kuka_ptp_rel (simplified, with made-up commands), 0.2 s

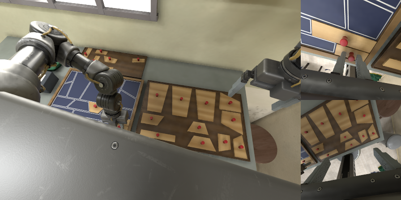R joints 132 32 -115 139 -62 22 -160, 370 -210 361, 0 1 -100, -8 -100 -1, 110. L joints 70 35 -118 131 -65 -25 12, 246 226 41, -21 -6 -98, 20 -98 1, 26. Torso joints 828. Base. Camera 111 19 704, 44 14 -89, 30 -96 0

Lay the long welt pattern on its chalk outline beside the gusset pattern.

R: PTP_REL {A1 0.00, A2 0.12, A3 -0.04, A4 0.04, A5 -0.02, A6 -0.03, A7 -0.09}
L: PTP_REL {A1 2.84, A2 -1.11, A3 0.73, A4 3.60, A5 -2.04, A6 1.75, A7 5.55}
